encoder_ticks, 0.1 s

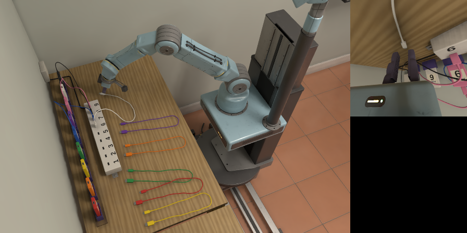R joints 14 46 -17 90 16 32 -22, 635 -269 49, 30 -16 -94, 49 87 1, 20. Torso joints 456. Base. Camera 727 872 1303, -23 -55 -80, -93 38 0
2207,2567,1855,3075,2230,2407,1794,20,456,0,0,2048

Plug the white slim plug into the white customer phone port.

2208,2575,1854,3070,2233,2404,1799,20,456,0,0,2048
